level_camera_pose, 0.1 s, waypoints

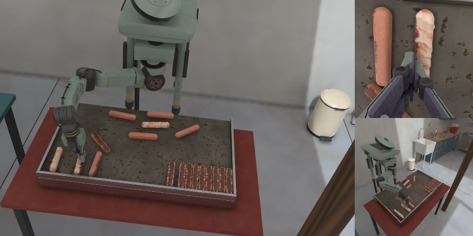R -307 1238 1058, 17 98 0, -98 17 0, 0. Base. Camera 1284, 6 68 73, 100 -9 0
R423809514517598500402517500000 B500500500

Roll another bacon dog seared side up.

R418811514516599500401516500000
